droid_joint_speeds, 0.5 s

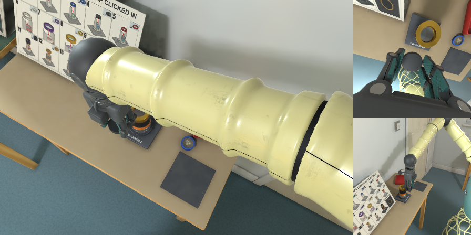R joints 134 13 56 105 -49 -64 82, 635 97 883, 0 0 -100, -22 -98 0, 45. Torso joints 413. Camera 428 -64 1460, 41 4 -91, 26 -96 8

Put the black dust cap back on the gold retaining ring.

[-0.06, 0.05, -0.06, -0.18, -0.01, -0.09, -0.20, 0.69, 0.000]
